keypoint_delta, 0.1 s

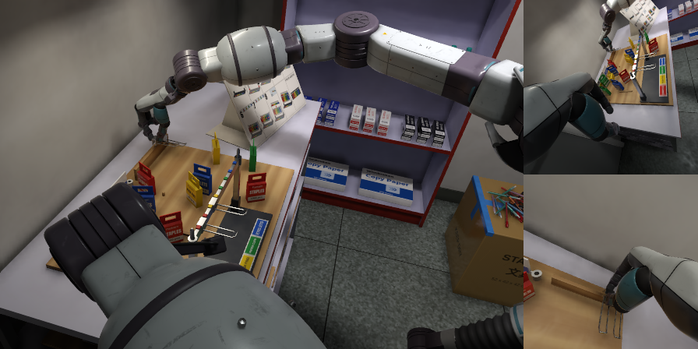R -268 668 1039, 1 100 -1, -92 1 38, 0, tips 21 44 153, 25 71 155, 9 55 79. L -137 504 375, 0 100 0, 34 0 -94, 11, tips 21 -36 153, 23 -81 155, 9 -54 93. Base. Camera 756, 5 60 80, 100 -8 0

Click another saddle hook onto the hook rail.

R509471483511499494503501497t502519493i503480492m500500500 L500500500502500496499500504t500500500i500500500m500500500 B500500500
